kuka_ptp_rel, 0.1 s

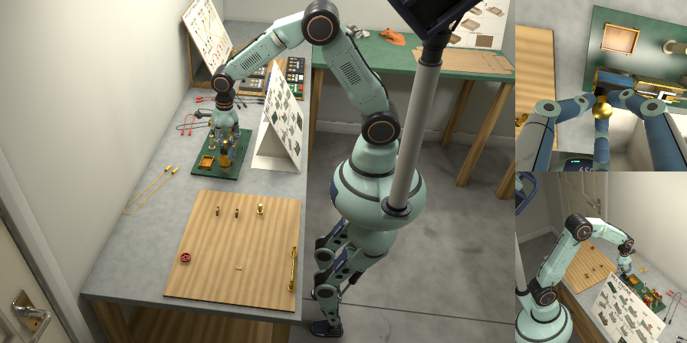R joints 2 27 101 1 47 109, 503 -17 1006, 2 0 -100, -37 -93 -1, 17, tips 0 -15 146, 16 7 146, -13 9 146. Torso joints 314. Base. Camera 266 1120 1853, 8 -76 -65, -99 -12 3

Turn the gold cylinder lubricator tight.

PTP_REL {A1 -0.08, A2 -0.07, A3 0.01, A4 -0.02, A5 0.03, A6 -0.08}
GRIP(1.9)
